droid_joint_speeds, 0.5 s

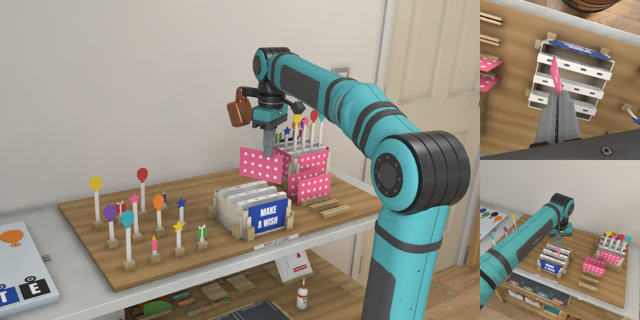R joints 35 -8 95 0 93 -40, 483 -292 220, -1 0 -100, -9 100 0, 1. Base. Camera -136 785 654, 51 -78 -35, -83 -56 4

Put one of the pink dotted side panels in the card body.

[-0.31, -0.01, 0.08, 0.00, -0.06, 1.02, 1.00, 0.000, 0.000, 0.000]
